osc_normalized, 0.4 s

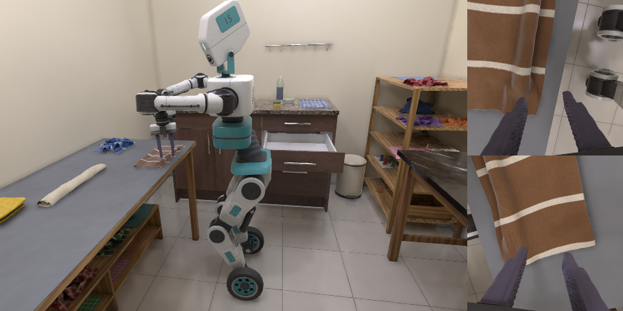R 472 -203 862, -4 0 -100, 91 -40 -3, 50. L 389 74 841, -3 0 -100, -96 -28 3, 51. Base. Camera -133 1427 1351, 11 -93 -35, -99 -11 -2

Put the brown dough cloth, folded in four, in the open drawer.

[0.135, 0.112, -0.007, -0.019, 0.030, -0.367, 0.22, 0.019, -0.171, -0.013, 0.005, -0.047, 0.429, 0.21, 0.000, 0.000, 0.000]
